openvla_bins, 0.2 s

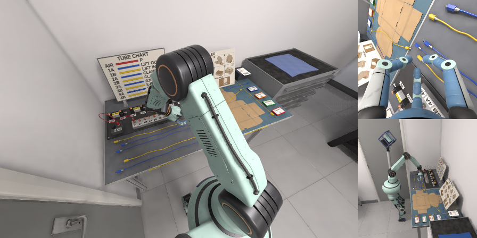R 41 -9 768, 67 23 70, -66 61 43, 26, tips 0 -21 146, 18 11 147, -19 10 146. Base. Head -20 53. Camera 709, 0 -60 -80

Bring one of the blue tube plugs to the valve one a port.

138 139 144 131 129 122 48 128 128 128 128 128 128 128 128 128 128 128 128 128 128
